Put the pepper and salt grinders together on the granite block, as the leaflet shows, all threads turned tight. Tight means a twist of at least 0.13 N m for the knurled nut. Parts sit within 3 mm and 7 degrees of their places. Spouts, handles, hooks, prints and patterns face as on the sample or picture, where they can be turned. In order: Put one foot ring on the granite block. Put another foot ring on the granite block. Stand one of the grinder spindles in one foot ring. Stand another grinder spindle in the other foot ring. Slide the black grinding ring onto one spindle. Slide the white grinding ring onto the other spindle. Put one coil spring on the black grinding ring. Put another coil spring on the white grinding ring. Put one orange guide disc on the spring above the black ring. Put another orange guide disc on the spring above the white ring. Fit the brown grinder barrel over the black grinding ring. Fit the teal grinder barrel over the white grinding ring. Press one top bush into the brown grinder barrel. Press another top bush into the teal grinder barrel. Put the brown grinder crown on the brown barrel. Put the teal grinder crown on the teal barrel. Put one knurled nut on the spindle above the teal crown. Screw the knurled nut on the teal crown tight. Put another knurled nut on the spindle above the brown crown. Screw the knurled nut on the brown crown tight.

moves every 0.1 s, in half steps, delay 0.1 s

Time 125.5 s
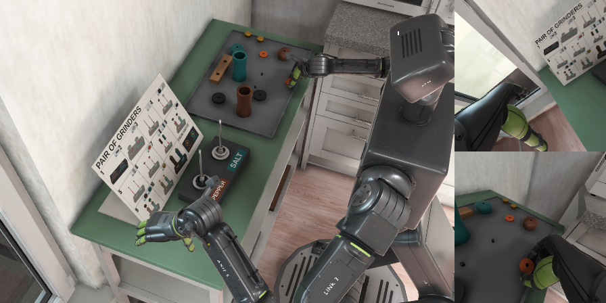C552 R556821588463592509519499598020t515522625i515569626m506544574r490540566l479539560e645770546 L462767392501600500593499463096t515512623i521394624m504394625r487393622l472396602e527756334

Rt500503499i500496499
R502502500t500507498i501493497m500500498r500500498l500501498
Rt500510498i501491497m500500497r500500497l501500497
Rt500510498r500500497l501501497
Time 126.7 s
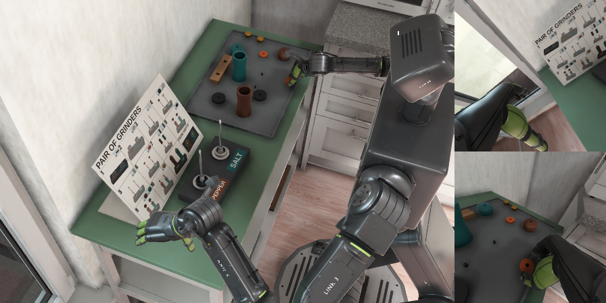C552 R555817587463593508519499598017t515523624i515566625m506544567r491540558l479540553e645770547 L462767392501600500593499463096t515512623i521394624m504394625r487393622l472396602e527756334

R456444437500474500500m500500501r500501502l500500501e482490515
R456452433500466500500m500500502l500499502e484490515
R457458439500464500500e487486517
R460464444498462500500
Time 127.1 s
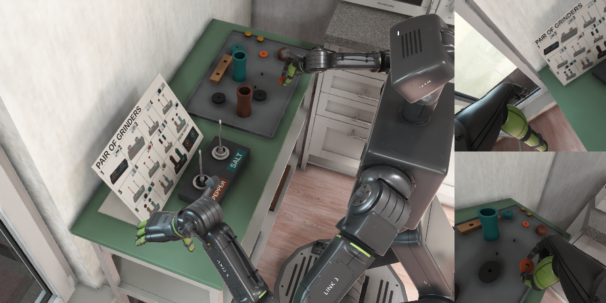C552 R546805574462593502501498600017t515523624i515567626m506544566r490542559l478541553e641767550 L462767392501600500593499463096t515512623i521394624m504394625r487393622l472396602e527756334

R462466446498462500500
R462466446500462502500
R462464444500460502500
R462464446498462500500
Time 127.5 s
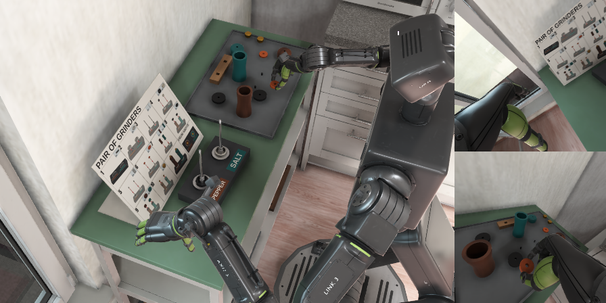C552 R537798561463593491472498596017t515523624i515567626m506544567r490542560l478540554e638765553 L462767392501600500593499463096t515512623i521394624m504394625r487393622l472396602e527756334

R462466446498462500500
R462466444498462500500
R462464444500462500500
R462464446500462500500
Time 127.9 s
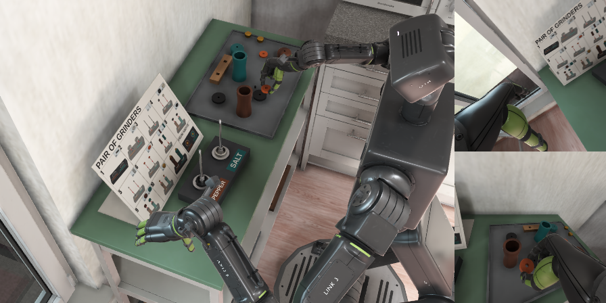C552 R528791548468593480446499584017t515523624i515567626m506544567r490542560l478540554e631764555 L462767392501600500593499463096t515512623i521394624m504394625r487393622l472396602e527756334

R462466446498462500500
R464466443498462502500
R464464443500462502500
R462464444500462500500
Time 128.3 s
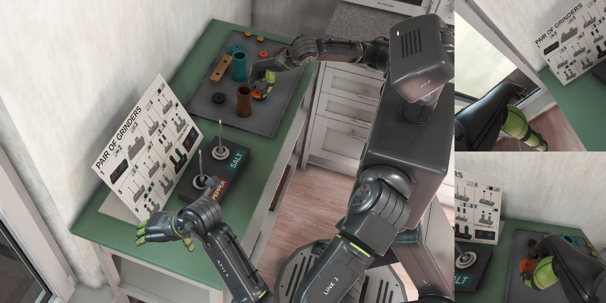C552 R520783536475593472424499565017t515523624i515567626m506544567r490542560l478540554e620765556 L462767392501600500593499463096t515512623i521394624m504394625r487393622l472396602e527756333

R462464444498462500500
R462466444498462500500
R462466444500462500500
R462464444500462500500
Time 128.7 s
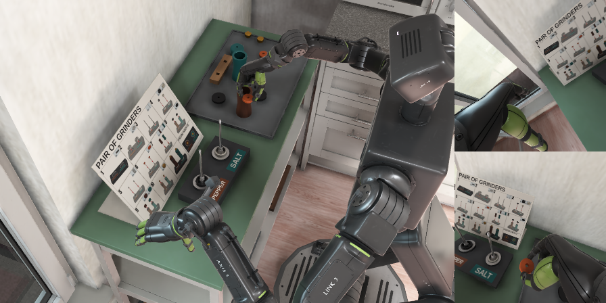C552 R511776523485593466408500540017t515523624i515567626m506544567r490542560l478540554e606765555 L462767392501600500593499463096t515512623i521394624m504394625r487393622l472396602e527756333

R464464443498462500500
R464464443498462500500
R464464443500462502500
R462464444500462502500
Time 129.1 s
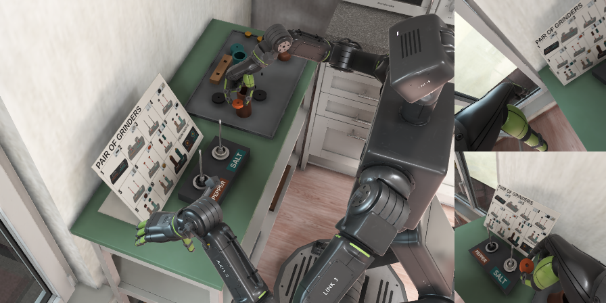C552 R503769510496593463401500511017t515523624i515567626m506544567r490542560l478540554e590764552 L462767392501600500593499463096t515512623i521394624m504394625r487393622l472396602e527756333

R462466444500462500500
R464468443498462500500
R463470442498464500500
R461472440500464500500
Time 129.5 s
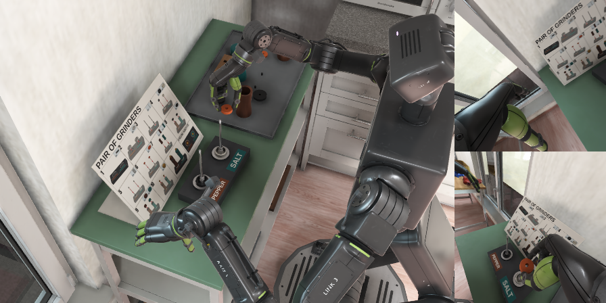C552 R494762497507593463402500482017t515523624i515567626m506544567r490542560l478540554e573759545 L462767392501600500593499463096t515512623i521394624m504394625r487393622l472396602e527756333

R459476440500462500500
R459484438500464500500
R456494435498466502500
R456504437498470502500t501507499i501494499
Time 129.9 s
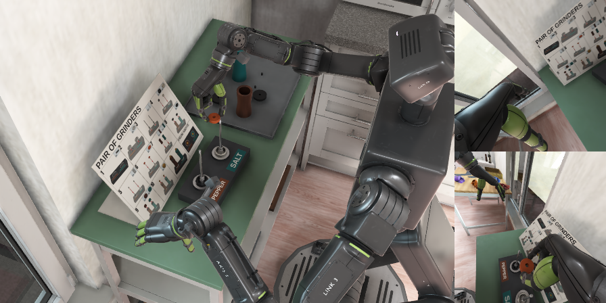C552 R485757484518592467411501455017t515523624i515567626m506544567r490542560l478540554e558752534 L462767392501600500593499463096t515512623i521394624m504394625r487393622l472396602e527756333

R464522445500478500500t501508499i501493499r500500499l501501499
R474538458500486502500t501509498i501492498m500500499
R486546476500492502500i501490497m500501498r499501498l500501498
R494544491t501507499i501491498m500501498r499501498
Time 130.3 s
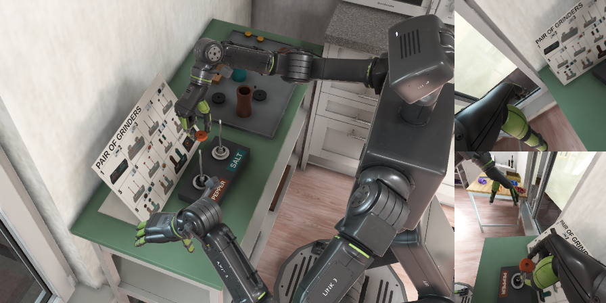C552 R476762471524592470421501439017t516524624i515567626m506544566r490542559l479541553e549749522 L462767392501600500593499463096t515512623i521394624m504394625r487393622l472396602e527756333

R500532498t500505499i500495499m500500499
R502520502t500505499i500496499m500499501r500499501l500499501
R504512501m500499502r500499502l501499502
R504506501m500500502
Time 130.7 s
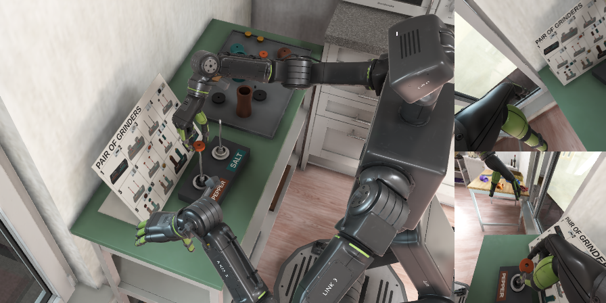C552 R475770470524593471422501438017t516523624i515567626m506544565r490542558l478541552e549752520 L462767392501600500593499463096t515512623i521394624m504394625r487393622l472396602e527756333

hold
hold
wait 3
R505496503
hold
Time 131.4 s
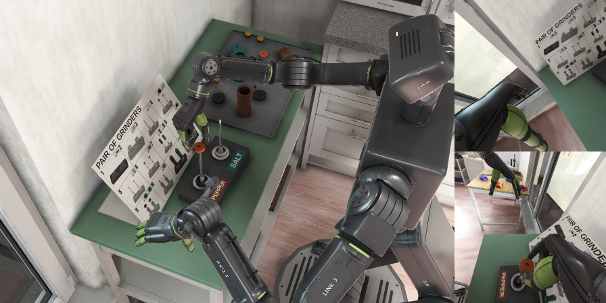C552 R475771470524593471422501438017t516523624i515567625m506544567r490542559l479540554e550752520 L462767392501600500593499463096t515512623i521394624m504394625r487393622l472396602e527756333

hold
hold
R504508499
R506522499t499504499m500500501r500500501l500500501
R506540499
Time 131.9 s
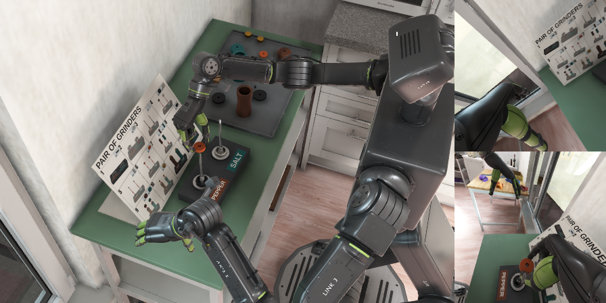C552 R476772470524593471422501438017t516523624i515567625m506544567r490542559l479540554e550753521 L462767392501600500593499463096t515512623i521394624m504394625r487393622l472396602e527756333

R504554501
R504570501
R504582501
R502584502
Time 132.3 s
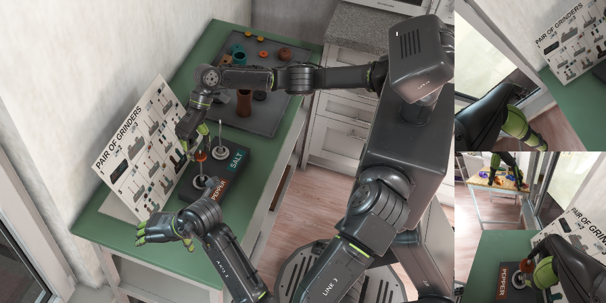C552 R476784470524593471422501438017t515523624i515567625m506544567r490542560l478540555e553759520 L462767392501600500593499463096t515512623i521394624m504394625r487393622l472396602e527756333

R502578502e508524490
R504562499
R504542501
R502518502
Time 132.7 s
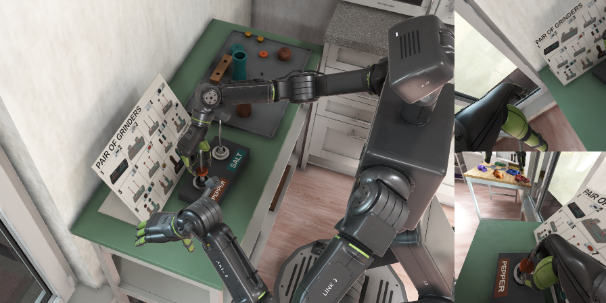C552 R476801470524593471422501438017t515523624i515567625m506544567r490542560l478540555e555765518 L462767392501600500593499463096t515512623i521394624m504394625r487393622l472396602e527756333

R502504502
hold
hold
Rt500502500i501497500
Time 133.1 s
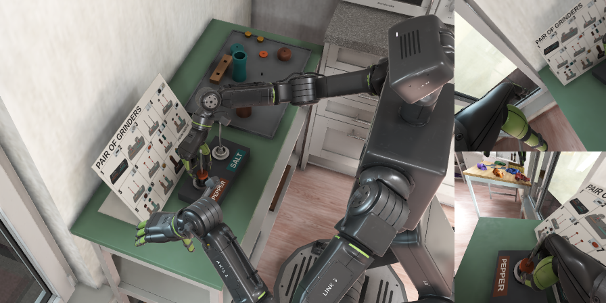C552 R476804470524593471422501438017t515523624i515567625m506544567r490542560l478540555e555766517 L462767392501600500593499463096t515512623i521394624m504394625r487393622l472396602e527756333

R502496502t500501500i500499500
Rt500498500i500502500
R502492502t500496500i500504500
R502478500t500491500i500511500m500500502r500500501l500500501
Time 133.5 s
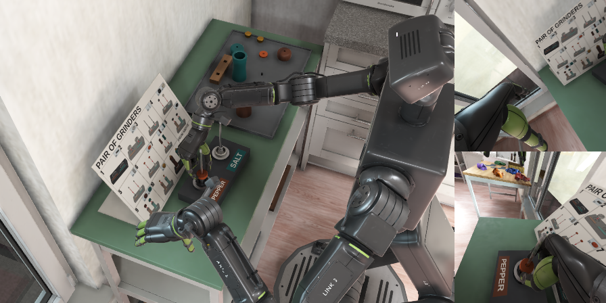C552 R476804470524593471422501438019t515522624i515568626m506544567r490542560l478540555e555766517 L462767392501600500593499463096t515512623i521394624m504394625r487393622l472396602e527756333

R502458500t500494500r500499503l500499502
R502434502t500497500i500506500m500499505r500498503l501499503
R502414502r500499503l501499503
R502400502m500500504r500500502
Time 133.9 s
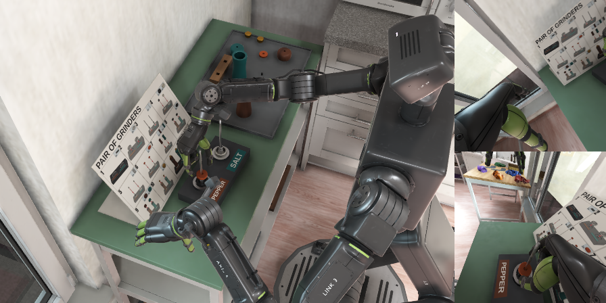C552 R476795470524593471422501438031t515515624i515579626m506544570r490540563l478539557e554763519 L462767392501600500593499463096t515512623i521394624m504394625r487393622l472396602e527756333

R504394501r500500502
R505390503l500500501
R510394508
R531418535500504498500e506468535
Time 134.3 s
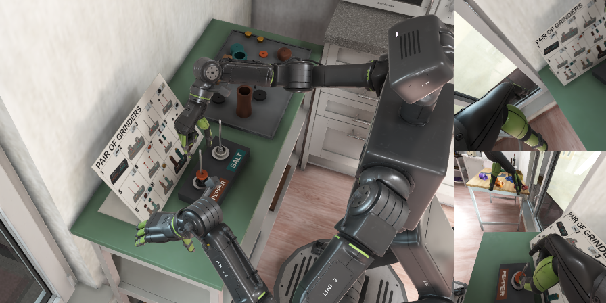C552 R476773470524593471421500438031t515515624i515579626m506544574r490540566l479539559e551754521 L462767392501600500593499463096t515512623i521394624m504394625r487393622l472396602e527756333

R552446564500512498500
R563476582500520500500
R566496588498524500500
R566510588498530500500
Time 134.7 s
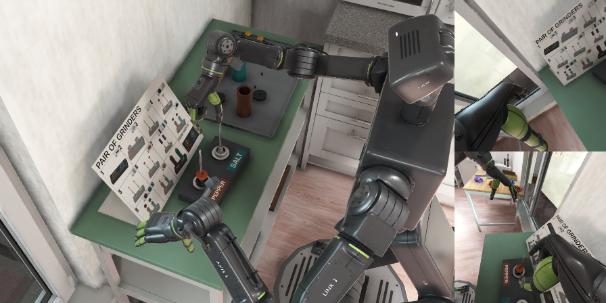C552 R485760482521593469416501445031t515515624i515579626m506544574r490540566l478539560e557752533 L462767392501600500593499463096t515512623i521394624m504394625r487393622l472396602e527756333

R562516586500534498500
R558520589500536498500
R555522592500536500500
R555522594500534500500
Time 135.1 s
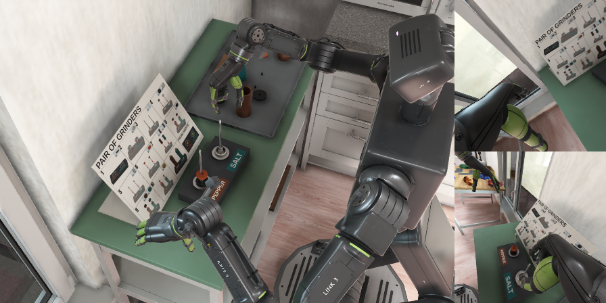C552 R498763501512592464405500468031t515515624i515579626m506544574r490540566l478539560e576759547 L462767392501600500593499463096t515512623i521394624m504394625r487393622l472396602e527756333

R553522594500534500500
R549522595500536500500
R547522595500536498500
R545522596502536498500
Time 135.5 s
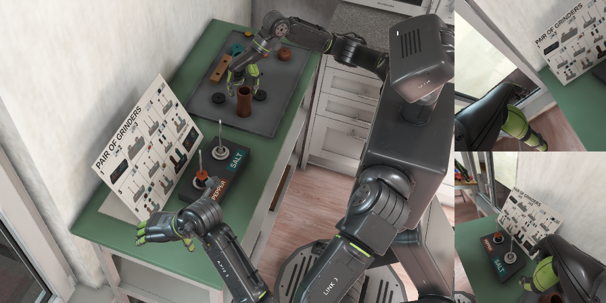C552 R509769522501592462400500495031t515515624i515579626m506544574r490540566l478539560e598761556 L462767392501600500593499463096t515512623i521394624m504394625r487393622l472396602e527756333

R543524596502536500500
R542522598500536500500
R538522599500536500500
R536522599502536500500
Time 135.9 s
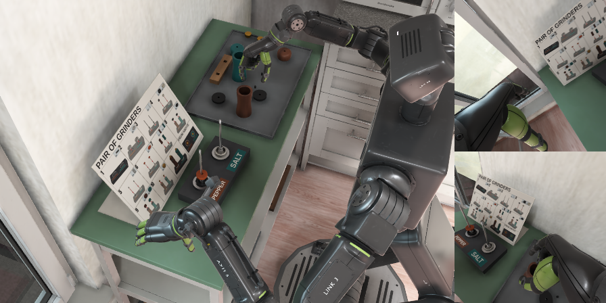C552 R518774544491593463403500523031t515515624i515579626m506544574r490540566l478539560e617757560 L462767392501600500593499463096t515512623i521394624m504394625r487393622l472396602e527756333

R534522600502536500500
R532522598500536500500
R530522598500536500500
R526520601502536500500
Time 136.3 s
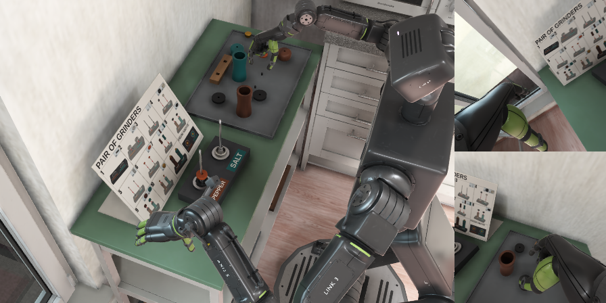C552 R525779566482593467413500549031t515515624i515579626m506544574r490540566l478539560e629753561 L462767392501600500593499463096t515512623i521394624m504394625r487393622l472396602e527756333

R524520599502536500500
R522524600502538500500
R519526598502538500500
R515532597502536502500
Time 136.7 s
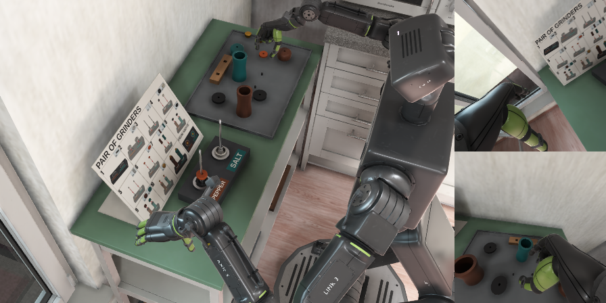C552 R530784589473593473430500571031t515515624i515579626m506544574r490540566l478539560e633751561 L462767392501600500593499463096t515512623i521394624m504394625r487393622l472396602e527756333

R512538593502536502500
R510544590502536500500
R507552586502534500500
R503564577502526500500
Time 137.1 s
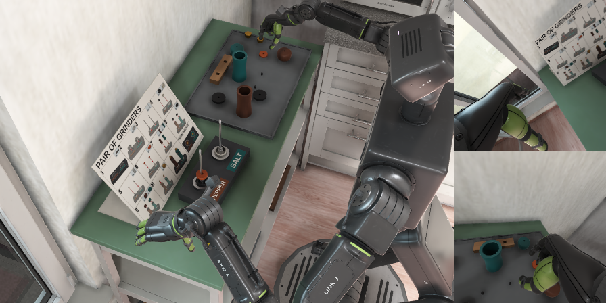C552 R533793611467593482452500588031t515515624i515579626m506544574r490540566l478539560e628756560 L462767393501600500593499463096t515512623i521394624m504394625r487393622l472396602e527756333

R502572567502520500500
R502574546502514500500
R501568526502508500500
R500550510
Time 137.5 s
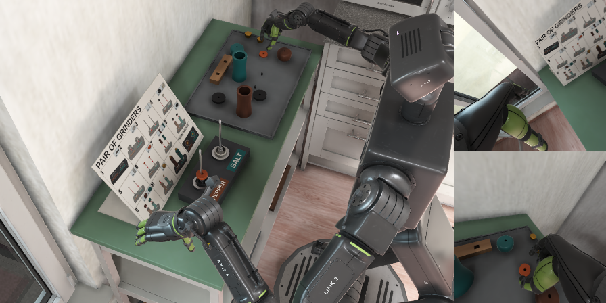C552 R534809625465593487466500594031t515515624i515579626m506544574r490540566l478539560e617762558 L462767393501600500593499463096t515512623i521394624m504394625r487393622l472396602e527756333

R500530500
R500514498
R500506498
R500502498
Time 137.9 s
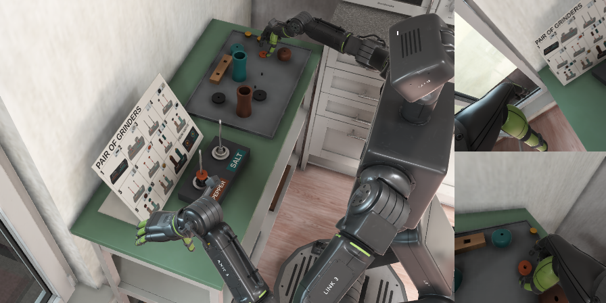C552 R534817627465593488467500595031t515515624i515579626m506544574r490540566l478539560e614765556 L462767393501600500593499463096t515512623i521394624m504394625r487393622l472396602e527756333

hold
hold
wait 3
R499496496
hold
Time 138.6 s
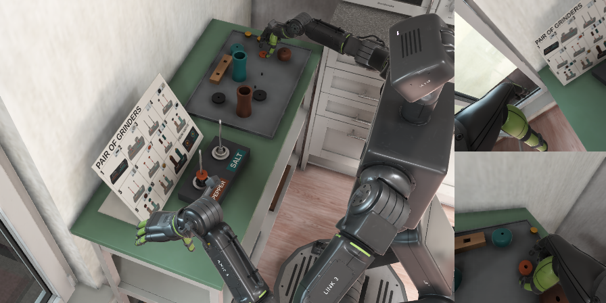C552 R533818627465593488467499595031t515515624i515579626m506544574r490540566l478539560e613765556 L462767392501600500593499463096t515512623i521394624m504394625r487393622l472396602e527756333

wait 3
R502498500
hold
R502498498
hold
hold
R502504500t500505500i500494499
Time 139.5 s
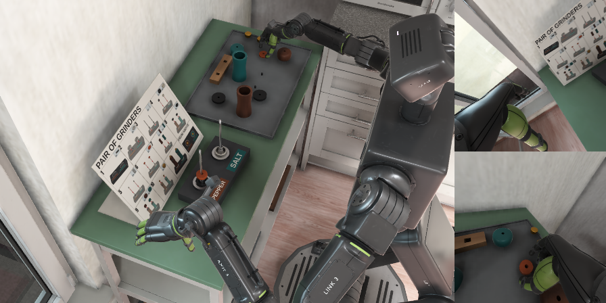C552 R533818627465593488467500595031t515515624i515579626m506544574r490540566l478539560e613765556 L462767393501600500593499463096t515512623i521394624m504394625r487393622l472396602e527756333

R502510500500500502500
R500512498t500505500i500495500
R500510500t500504500i500496500
R502506500t500504500i500496500
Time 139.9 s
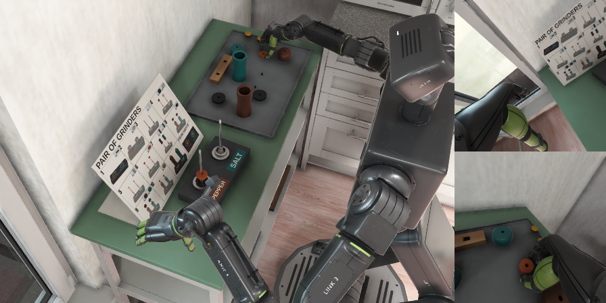C552 R533820627464593488467499595024t515520624i515573625m506544574r490540566l478539560e613766556 L462767393501600500593499463096t515512623i521394624m504394625r487393622l472396602e527756333

R502500498t500504500i500495500
Rt500505500i500496500
Rt500505500i500496500
Rt499500500i500498500
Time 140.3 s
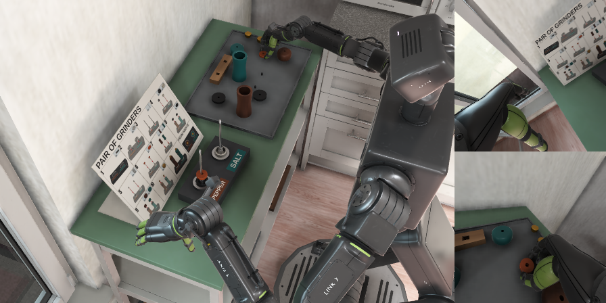C552 R533821627464593488467499595018t516523625i515569625m506544574r490540566l478539560e612766555 L462767392501600500593499463096t515512623i521394624m504394625r487393622l472396602e527756333

Rt499504499i500496499
Rt500509498i501492498m500500497r500500497l501500497
hold
Rt500510498i501492498m500500497r500500497
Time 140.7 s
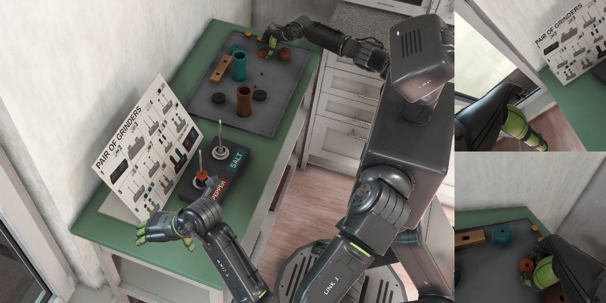C552 R533821627464593488467499595017t516524624i515567625m506544573r490540565l479539559e612766555 L462767392501600500593499463096t515512623i521394624m504394625r487393622l472396602e527756333

R502500498500500500500t500509498m500500497r500500497l501501497
R502498500m500500497
R502482500m500500497r500500497l500501498
R499458496500498500500t500507499i501494499m500500497r500501497l500500498
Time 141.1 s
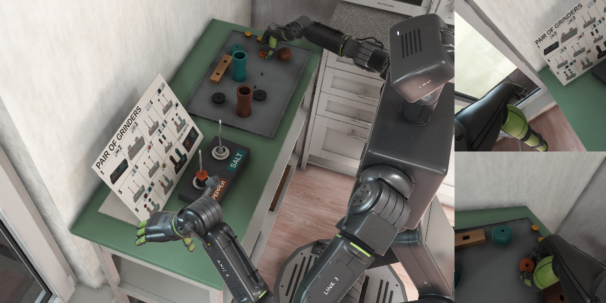C552 R533821627464593488467500595016t516524624i515567625m507544569r490540561l479540555e612766555 L462767392501600500593499463096t515512623i521394624m504394625r487393622l472396602e527756333

R495432485500494500500t500505499i501496499m500500497l500501498
R492416467500488500500t500504499r500502499l500501499e533472516
R485414448500480500500i500496499m500500501r500501501l500500501e535470516
R478422433500470500500t500505499i500495499
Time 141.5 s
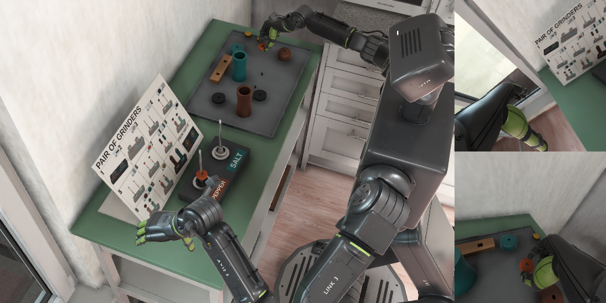C552 R532806622465593486461499592017t516524624i516567625m507544565r490542558l478541553e617762558 L462767393501600500593499463096t515512623i521394624m504394625r487393622l472396602e527756333

R474436421498464500500t500506499i500494499
R471446416498462500500t500507499m500501499r500500499
R470454412498462500500t500508499i501493499r500501498l500501499
R470460410500462500500t500509498i501491498m500501498l500501498
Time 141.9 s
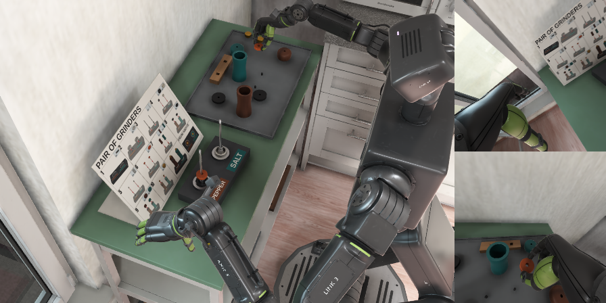C552 R525793605470593477439500579016t515524624i515567625m507544566r490542559l478540554e622758560 L462767393501600500593499463096t515512623i521394624m504394625r487393622l472396602e527756333

R468466408500462500500m500500498r500501498
R467470406498460502500m500500498
R467474404498460500500l500500499
R467476406500462500500
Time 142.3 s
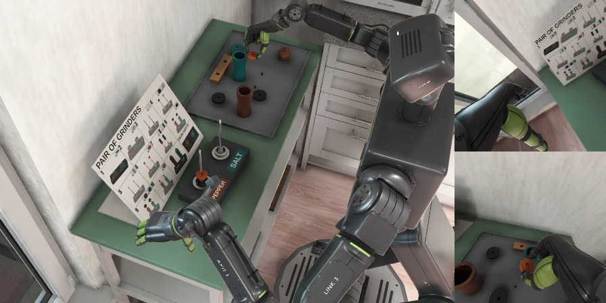C552 R518786584478593470418499558016t515525624i515567625m507545564r490543557l478541552e620758560 L462767392501600500593499463096t515512623i521394624m504394625r487393622l472396602e527756333

R467476404498462500500t500507499i501493498
R469476404498462500500t500506499l501500500
R469476404500462500500t500503499i501496499m500500502r500500501l501500501
R469476406500462500500t500504499m500500503r500499502l501499502
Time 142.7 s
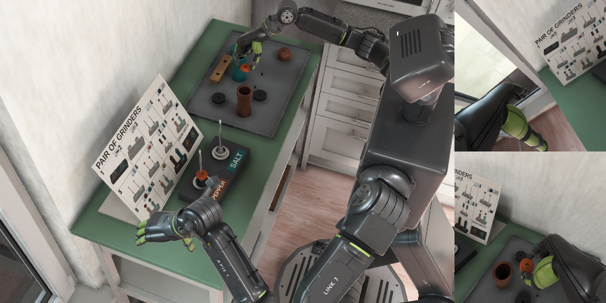C552 R511781563488593465405500532017t515524624i515567625m507545563r490543557l478541551e613760559 L462767392501600500593499463096t515512623i521394624m504394625r487393622l472396602e527756333

R469476406498462500500r500499503l500499502
R469476404498462500500m500499502l500499502
R469476404500464500500
R469476404500464500500
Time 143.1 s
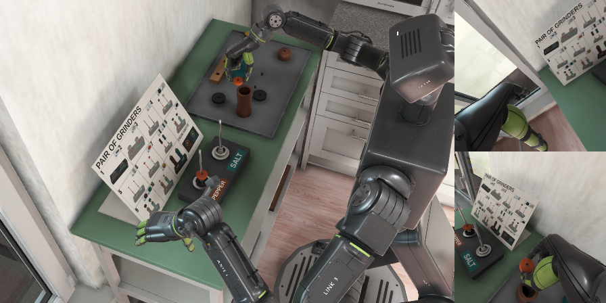C552 R504777542499593463400500503017t515524624i515567625m507544567r490542560l478540554e601761557 L462767392501600500593499463096t515512623i521394624m504394625r487393622l472396602e527756333

R469476404498462500500
R471476406498462500500
R472476412500468500500
R475478415500472500500
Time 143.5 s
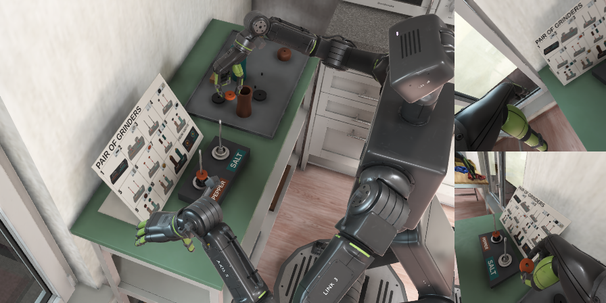C552 R497772521510593463403500475016t515524624i515567625m507543567r490542560l478540554e585761551 L462767392501600500593499463096t515512623i521394624m504394625r487393622l472396602e527756333

R478482423498480500500
R482484434498486502500
R484490446500492502500
R488498455500496500500
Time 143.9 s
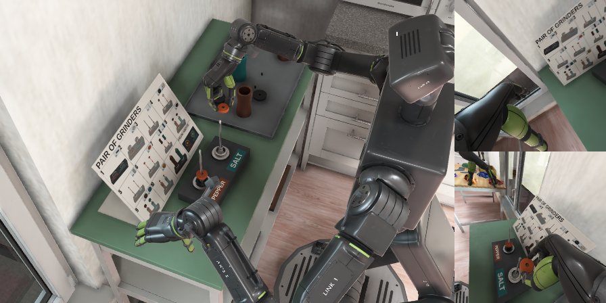C552 R492768504514593465408500461016t515524624i515567625m507543567r490542560l478540554e573760545 L462767392501600500593499463096t515512623i521394624m504394625r487393622l472396602e527756333

R493506473
R498508486
R501508496
R502504500
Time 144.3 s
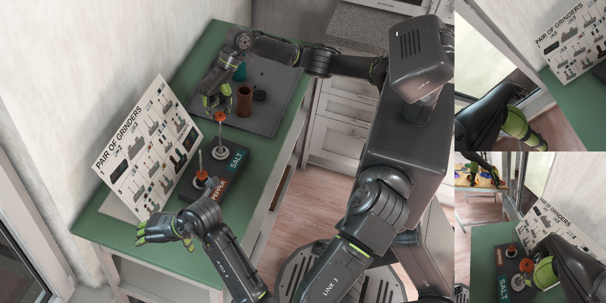C552 R490770499515592465408500460016t515524624i515567625m507543567r490542560l478540554e570760542 L462767392501600500593499463096t515512623i521394624m504394625r487393622l472396602e527756333

hold
hold
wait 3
R505500503
Rt501505500m500500501
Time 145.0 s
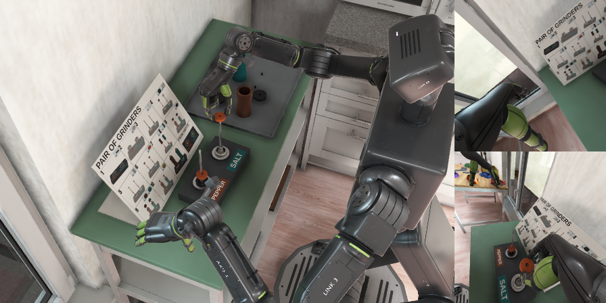C552 R490770499515592465408500460016t515524624i515567625m507543567r490542560l478540554e570761541 L462767392501600500593499463096t515512623i521394624m504394625r487393622l472396602e527756333

hold
hold
hold
R502508502
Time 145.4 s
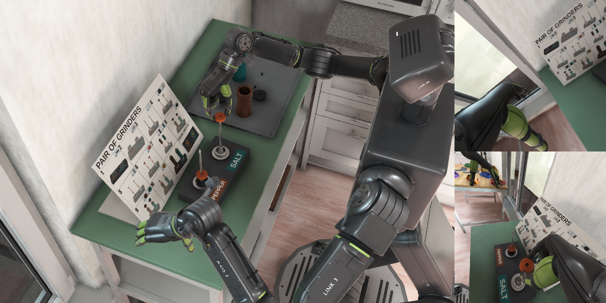C552 R490771499515592465408500460016t516524625i515567625m507543568r490542560l478540554e570761541 L462767392501600500593499463096t515512623i521394624m504394625r487393622l472396602e527756333

R502522502
R502538502
R502552502
R504570501
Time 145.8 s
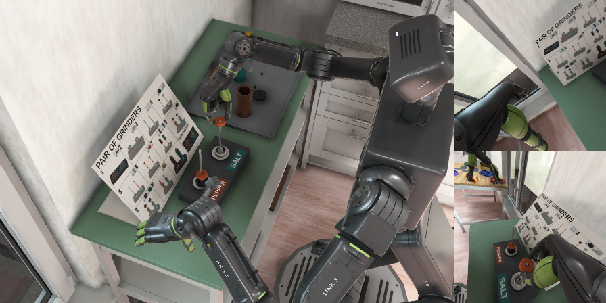C552 R490777499515592465408500460016t516524625i515567625m507543568r490542560l478540554e572763541 L462767392501600500593499463096t515512623i521394624m504394625r487393622l472396602e527756333

R502580502
R502584502
R504580499
R504564499
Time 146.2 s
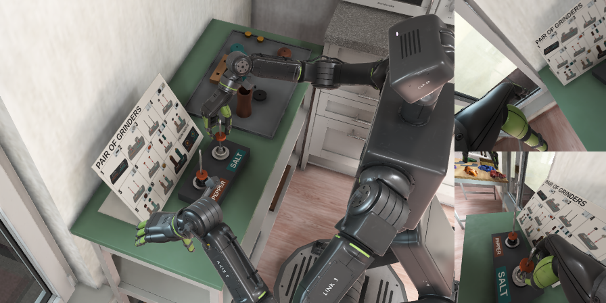C552 R490795499515592465408500460016t516524625i515567625m507543568r490542560l478540554e576770539 L462767392501600500593499463096t515512623i521394624m504394625r487393622l472396602e527756333

R502544502
R502522502
hold
hold
